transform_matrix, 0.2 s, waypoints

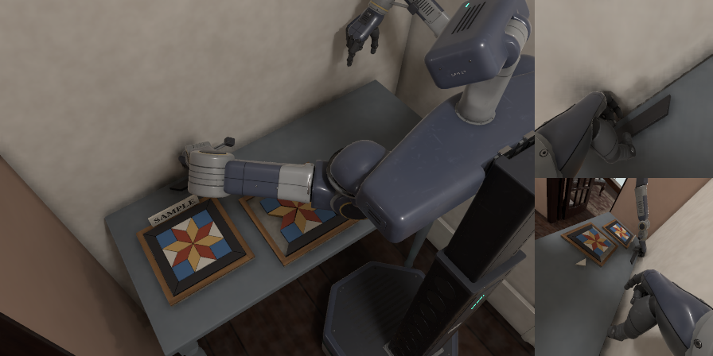R 534 -170 274, 0 0 -100, -4 100 0, 53, tips 15 0 124, 15 93 126, 6 43 74, -10 40 66, -22 39 60. L 608 392 31, 0 0 -100, -100 0 0, 18, tips 17 -23 106, 17 -69 108, 6 -44 74, -10 -40 66, -22 -39 60. Base. Camera -273 571 1133, 54 -25 -81, -51 -86 -8
right matrix: -0.999 -0.045 0.003 0.534 -0.045 0.999 0.003 -0.170 -0.003 0.003 -1.000 0.274; gripper: 0.053; thumb: 0.015 0.000 0.124; index: 0.015 0.093 0.126; middle: 0.006 0.043 0.074; ring: -0.010 0.040 0.066; little: -0.022 0.039 0.060
left matrix: -0.004 -1.000 -0.003 0.608 -1.000 0.004 -0.004 0.392 0.004 0.003 -1.000 0.031; gripper: 0.018; thumb: 0.017 -0.023 0.106; index: 0.017 -0.069 0.108; middle: 0.006 -0.044 0.074; ring: -0.010 -0.040 0.066; little: -0.022 -0.039 0.060
base: 0.000 0.000 0.000

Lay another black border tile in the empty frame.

right matrix: -0.999 -0.045 0.002 0.534 -0.045 0.999 0.004 -0.170 -0.003 0.004 -1.000 0.273; thumb: 0.016 0.000 0.124; middle: 0.006 0.044 0.073; little: -0.021 0.039 0.060
left matrix: -0.004 -1.000 -0.002 0.610 -1.000 0.004 0.001 0.393 -0.001 0.002 -1.000 0.029; gripper: 0.020; thumb: 0.016 -0.022 0.106; index: 0.017 -0.070 0.108; little: -0.021 -0.039 0.059
